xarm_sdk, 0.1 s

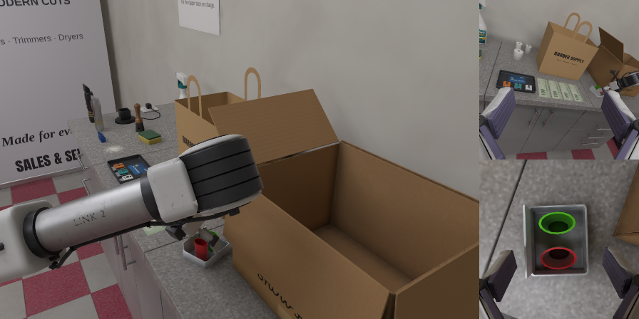R 446 -448 54, 44 -18 -88, -39 -92 0, 96. L 545 281 366, 48 -87 -11, -80 -48 36, 96. Camera -280 -725 648, 88 22 -43, 24 -97 0
right.set_servo_cartesian([445.5, -447.7, 53.8, -179.9, -28.5, -22.9])
right.set_gripper_position(850)
left.set_servo_cartesian([544.9, 280.6, 366.0, 107.5, -67.8, 12.5])
left.set_gripper_position(850)

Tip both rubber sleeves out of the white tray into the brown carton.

right.set_servo_cartesian([449.3, -449.6, 29.8, -180.0, -28.5, -22.8])
left.set_servo_cartesian([545.0, 280.7, 366.0, 107.4, -67.8, 12.6])
